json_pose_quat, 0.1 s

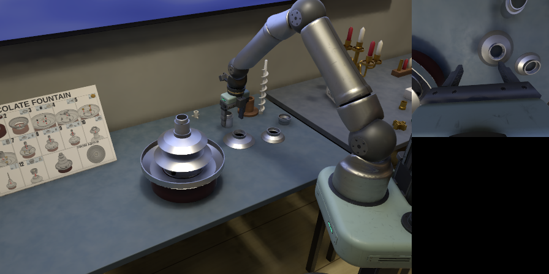R 375 -455 130, 5 -6 -100, -78 -63 0, 82. Base. Camera 476 828 874, 0 -84 -54, -100 -1 1
{"arm": {"position": [0.375, -0.455, 0.130], "rotation": [0.016, 0.902, -0.431, 0.035], "gripper": 0.082}, "base": [0.000, 0.000, 0.000]}

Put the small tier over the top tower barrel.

{"arm": {"position": [0.353, -0.483, 0.096], "rotation": [0.006, 0.901, -0.433, 0.013]}}
